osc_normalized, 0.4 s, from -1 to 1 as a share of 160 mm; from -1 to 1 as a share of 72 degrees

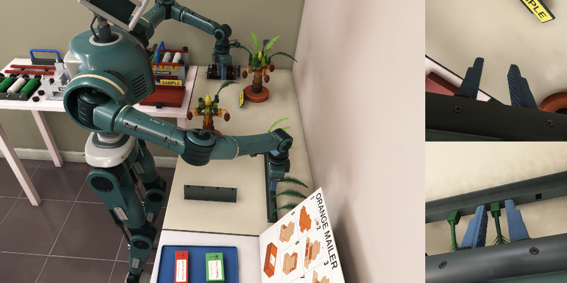R 593 -159 908, 0 -1 -100, 1 100 -1, 26. L 379 414 1011, 0 1 -100, 45 -89 -1, 35. Base. Camera 429 -978 1823, -5 75 -66, 100 7 0

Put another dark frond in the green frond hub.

[-0.001, 0.000, -0.006, 0.000, 0.000, 0.000, 1.00, 0.000, 0.000, 0.000, 0.000, 0.000, 0.000, 0.37, 0.000, 0.000, 0.000]
